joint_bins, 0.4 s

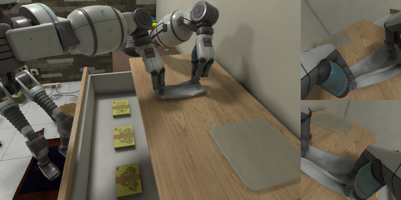R joints 141 -1 -96 78 69 -100 122, 821 210 971, 12 12 -99, 71 -70 1, 10, tips 22 35 154, 24 78 155, 9 55 93. L joints 109 36 -32 64 78 -93 -26, 924 328 990, -8 -12 -99, -71 71 -3, 0, tips 23 -48 152, 25 -67 154, 9 -56 79. Torso joints 272. Camera 1126 -306 1377, -44 65 -62, 83 56 1

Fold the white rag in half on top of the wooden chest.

128 129 128 127 127 129 126 0 129 133 128 129 122 128 128 128 128 128 128 128 128 128 128 128 0 128 128 128 128 128 128 128 128 128 128
